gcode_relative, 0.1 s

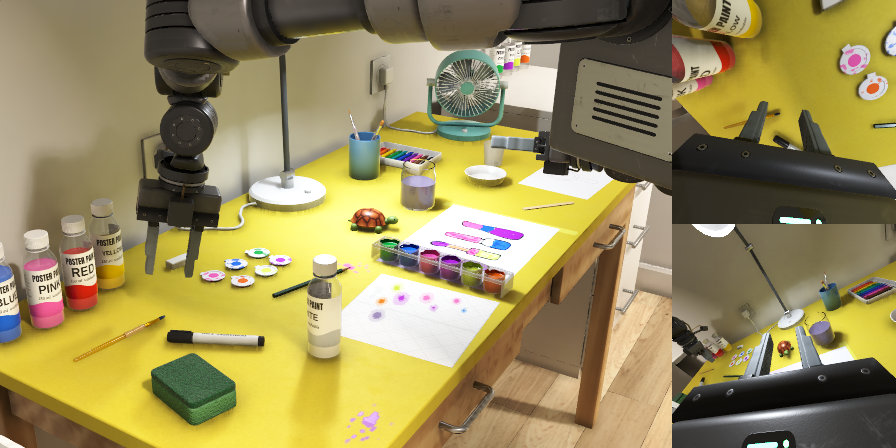R 537 -191 168, 89 46 -7, 42 -86 -29, 33. L 605 394 67, 4 20 -98, -35 -92 -20, 44. Camera -398 806 591, 75 -53 -40, -57 -82 1

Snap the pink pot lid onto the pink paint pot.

T2 G91 G1 X2.9 Y-5.4 Z-0.4 A-0.3 B-1.4 C3.5 S44.4
